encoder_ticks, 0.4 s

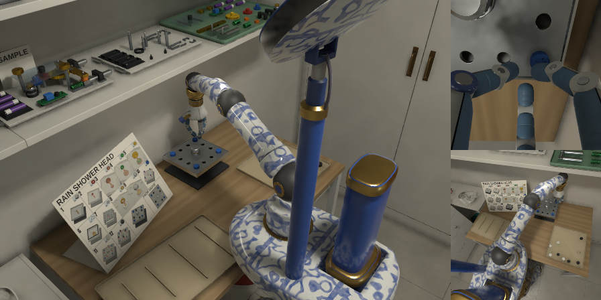R joints 14 63 -14 44 13 73 3, 662 -212 128, 1 0 -100, 89 -46 1, 16, tips 0 -17 147, 12 8 146, -14 8 146. Torso joints 577. Base. Camera -408 829 1118, 53 -61 -59, -76 -65 -2
2213,2768,1893,2550,2194,2881,2080,16,0,-17,147,12,8,146,-14,8,146,577,0,0,2048

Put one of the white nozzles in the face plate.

2193,2560,1841,2936,2221,2718,2033,37,0,-27,147,23,13,147,-23,13,146,578,0,0,2048
